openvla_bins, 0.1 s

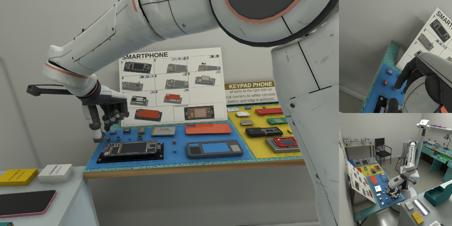R -201 69 700, 8 89 46, 8 -46 88, 13, tips 24 41 154, 25 89 157, 9 62 105, -14 57 94, -30 56 84. Camera 378, -6 -92 -39

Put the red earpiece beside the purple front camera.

127 127 137 125 129 128 20 128 124 127 128 127 126 128 128 128 128 129 127 128 128 128
